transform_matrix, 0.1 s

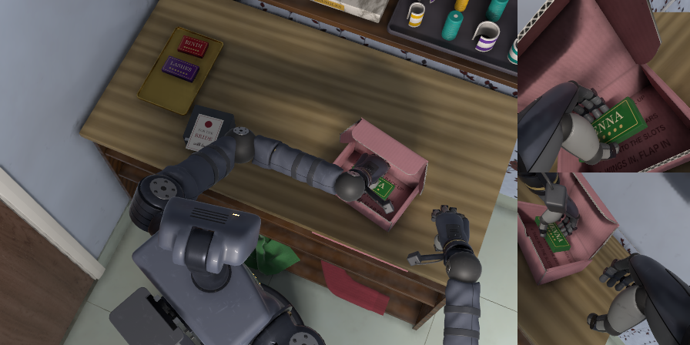R 554 -225 176, 12 12 -99, 71 69 17, 52, tips 15 13 124, 21 80 125, 4 81 125, -12 81 121, -28 83 109. L 577 -5 82, 10 2 -100, -98 -16 -10, 45, tips 13 -12 124, 21 -73 125, 4 -72 126, -13 -72 122, -28 -70 110. Base. Camera -53 -334 1749, 23 31 -92, 74 -67 -4
right matrix: -0.697 0.706 0.123 0.554 0.717 0.687 0.118 -0.225 -0.001 0.170 -0.985 0.176; gripper: 0.052; thumb: 0.015 0.013 0.124; index: 0.021 0.080 0.125; middle: 0.004 0.081 0.125; ring: -0.012 0.081 0.121; little: -0.028 0.083 0.109
left matrix: 0.164 -0.982 0.097 0.577 -0.986 -0.163 0.020 -0.005 -0.004 -0.099 -0.995 0.082; gripper: 0.045; thumb: 0.013 -0.012 0.124; index: 0.021 -0.073 0.125; middle: 0.004 -0.072 0.126; ring: -0.013 -0.072 0.122; little: -0.028 -0.070 0.110
base: 0.000 0.000 0.000

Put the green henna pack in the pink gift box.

right matrix: -0.697 0.706 0.123 0.554 0.717 0.687 0.119 -0.225 -0.001 0.171 -0.985 0.177; gripper: 0.053; index: 0.021 0.081 0.125; ring: -0.013 0.081 0.121
left matrix: 0.164 -0.983 0.082 0.578 -0.986 -0.164 0.010 -0.004 0.003 -0.083 -0.997 0.048; gripper: 0.030; thumb: 0.012 -0.025 0.123; index: 0.021 -0.071 0.125; middle: 0.004 -0.064 0.124; ring: -0.013 -0.069 0.121; little: -0.027 -0.070 0.110
